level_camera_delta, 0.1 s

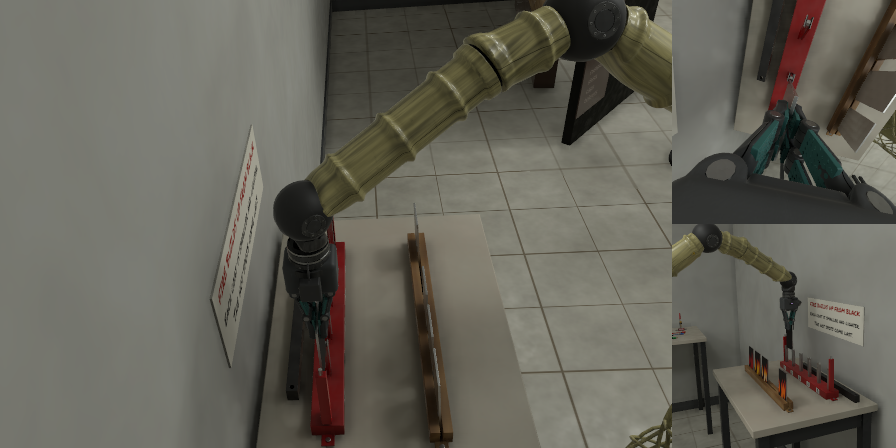R -85 781 712, 0 100 -1, 100 0 -1, 3. Base. Camera 1009, -4 63 78, 100 7 0

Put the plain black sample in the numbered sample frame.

R500506500500500500497 B500500500
